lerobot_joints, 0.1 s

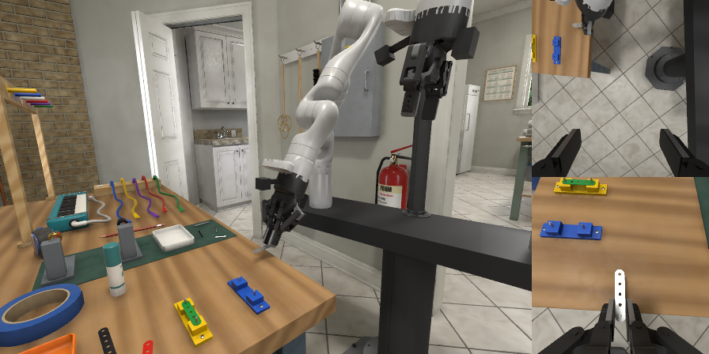R joints 56 39 37 117 -33 8 -6, 550 -152 828, 49 -7 -87, -14 -99 1, 12. L joints 15 15 -16 83 0 77 65, 443 105 1088, 6 -12 -99, -99 10 -7, 85. Camera 951 223 1070, -70 -68 -19, -69 72 -4
{"right_j1.pos": 56.0, "right_j2.pos": 38.9, "right_j3.pos": 36.9, "right_j4.pos": 116.7, "right_j5.pos": -33.0, "right_j6.pos": 7.6, "right_j7.pos": -6.3, "right_grip.pos": 14, "left_j1.pos": 14.8, "left_j2.pos": 14.6, "left_j3.pos": -16.3, "left_j4.pos": 83.2, "left_j5.pos": -0.1, "left_j6.pos": 76.6, "left_j7.pos": 65.3, "left_grip.pos": 100}

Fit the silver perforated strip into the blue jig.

{"right_j1.pos": 41.5, "right_j2.pos": 34.3, "right_j3.pos": 22.3, "right_j4.pos": 116.9, "right_j5.pos": -27.4, "right_j6.pos": 4.0, "right_j7.pos": 4.5, "right_grip.pos": 9, "left_j1.pos": 14.8, "left_j2.pos": 14.6, "left_j3.pos": -16.3, "left_j4.pos": 83.1, "left_j5.pos": -0.1, "left_j6.pos": 76.6, "left_j7.pos": 65.3, "left_grip.pos": 100}
